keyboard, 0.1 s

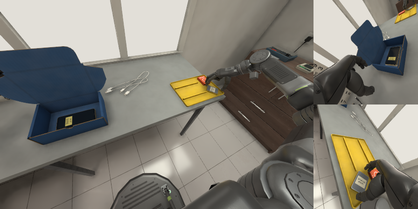R 396 403 481, 0 100 0, -90 0 44, 78, tips 15 0 124, 24 93 126, 6 94 126, -10 40 66, -21 39 59. L -492 282 136, 9 97 24, -34 26 -90, 65, tips 15 -7 124, 24 -87 125, 7 -87 125, -10 -41 67, -21 -39 60. Base. Head -24 40. Camera 447, 7 79 61, 100 -9 0

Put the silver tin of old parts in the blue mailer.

R> f7 x1
